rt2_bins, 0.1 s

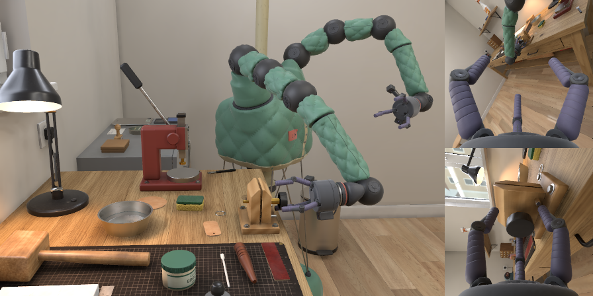R 480 -565 64, -64 -77 -5, -45 43 -79, 75. L 509 64 206, -13 -99 -7, -96 14 -25, 102. Camera 1032 -1390 487, -65 71 -28, 74 68 0

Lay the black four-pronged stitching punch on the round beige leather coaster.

0 129 129 128 128 128 128 68 128 128 128 128 128 128 0
